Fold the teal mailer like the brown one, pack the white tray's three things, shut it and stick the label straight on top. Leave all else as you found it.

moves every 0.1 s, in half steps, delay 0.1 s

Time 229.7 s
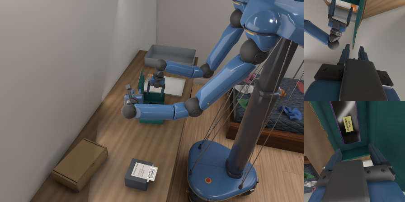C539 R508726545484599501402484509085e594687555 L481686496510521597400503509029e555675448

R514500608501500502496
R514498608
R510498607500500500496
R508502604
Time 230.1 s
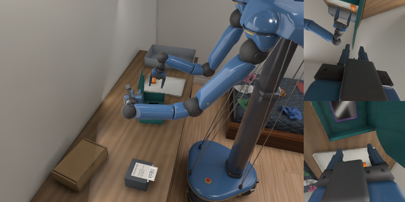C539 R511726569483598501402482508077e598688562 L481686496510521597400503509029e555675448

R502508604501498496496
R493514606502496492500
R486516604501494488496
R484518601500492485500
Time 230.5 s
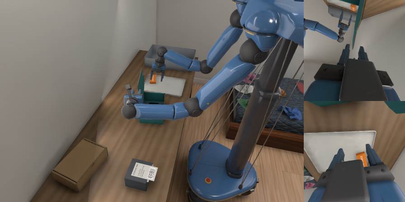C539 R511728592486599501401486507069e594686570 L481686496510521597400503509029e555675448

R482522601500492484497
R482526601500492485500
R482536595501494490500
R486546581502498494500
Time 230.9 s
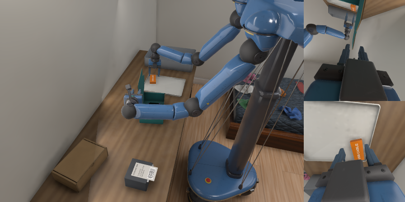C539 R507733615497600499400497500062e581677582 L481686496510521597400503509029e555675448

R491532547
hold
R500498500502500501500
R501498498
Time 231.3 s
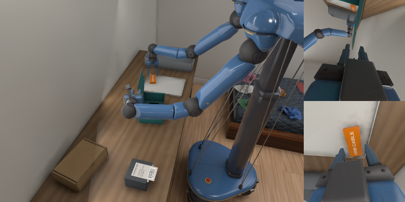C539 R505740627500600500400500500062e575670589 L481686496510521597400503509029e555675448

hold
R499504498500500500503
R499526496500502500500
R500546492
